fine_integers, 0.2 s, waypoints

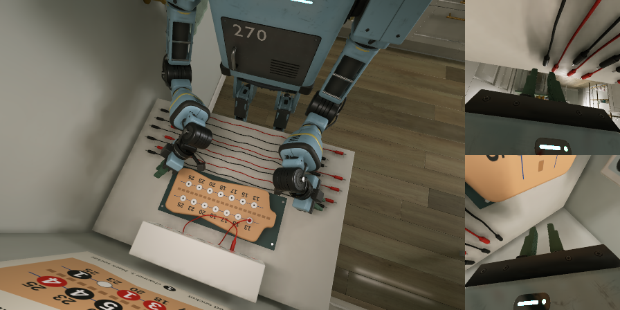R 479 -252 96, 58 -58 -58, 81 31 50, 22. L 408 304 48, 4 67 -74, -100 7 2, 22. Base. Camera 580 85 836, -30 -14 -94, -31 95 -5
47852,-25185,9627,14433,16403,-691,2177,40818,30360,4750,-17187,18615,6775,2174,0,0,0

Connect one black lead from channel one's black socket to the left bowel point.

41505,-33250,5644,15540,19349,-4905,2177,40841,30335,4800,-17304,18532,6591,2174,70,-1,0
